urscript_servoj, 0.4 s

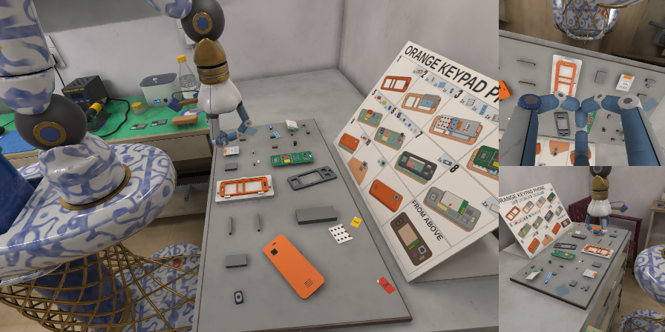R joints -15 7 -19 129 3 46 -68, 385 -14 133, -1 0 -100, 46 89 -1, 4, tips 0 -13 129, 7 4 129, -7 3 128. Torso joints 455. Base. Camera 373 -513 453, 8 77 -63, 97 -21 -12
servoj([-0.2655, 0.1154, -0.3236, 2.2431, 0.0467, 0.8009, -1.1797])
rq_move(249)
set_thumb([0.000, -0.013, 0.129])
set_index([0.007, 0.004, 0.129])
set_middle([-0.007, 0.003, 0.128])
set_torso([0.455])
set_base([0.000, 0.000, 0.0000])

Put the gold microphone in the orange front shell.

servoj([-0.3604, 0.4150, -0.2380, 2.1292, 0.1834, 0.6181, -0.9384])
rq_move(230)
set_thumb([0.000, -0.016, 0.132])
set_index([0.013, 0.007, 0.132])
set_middle([-0.013, 0.007, 0.132])
set_base([0.000, 0.000, 0.0001])
